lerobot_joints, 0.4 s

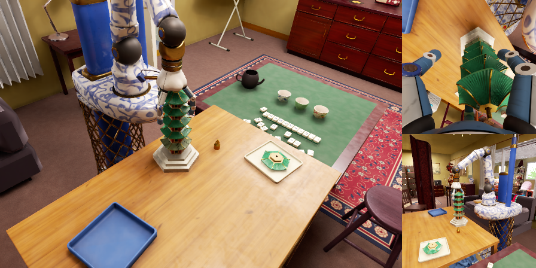R joints 1 3 -11 124 -3 53 -117, 391 -76 245, 1 -5 -100, -30 95 -5, 115, tips 0 -65 147, 57 33 147, -57 33 146. Torso joints 582. Base. Camera 930 -557 757, -49 59 -64, 73 68 5
{"j1.pos": 0.5, "j2.pos": 2.6, "j3.pos": -10.6, "j4.pos": 123.5, "j5.pos": -3.0, "j6.pos": 52.7, "j7.pos": -116.9, "grip.pos": 81, "thumb_x.pos": 0.0, "thumb_y.pos": -64.8, "thumb_z.pos": 146.9, "index_x.pos": 57.1, "index_y.pos": 33.0, "index_z.pos": 147.0, "middle_x.pos": -56.6, "middle_y.pos": 32.6, "middle_z.pos": 146.4, "t1.pos": 582.2, "forward.pos": 0.0, "left.pos": 0.0, "turn_left.pos": 0.0}

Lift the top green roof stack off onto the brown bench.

{"j1.pos": 0.6, "j2.pos": 2.6, "j3.pos": -10.7, "j4.pos": 123.8, "j5.pos": -3.0, "j6.pos": 52.2, "j7.pos": -117.1, "grip.pos": 66, "thumb_x.pos": 0.0, "thumb_y.pos": -53.2, "thumb_z.pos": 146.9, "index_x.pos": 48.4, "index_y.pos": 27.6, "index_z.pos": 146.4, "middle_x.pos": -53.0, "middle_y.pos": 30.1, "middle_z.pos": 146.4, "t1.pos": 582.2, "forward.pos": 0.0, "left.pos": 0.0, "turn_left.pos": 0.0}
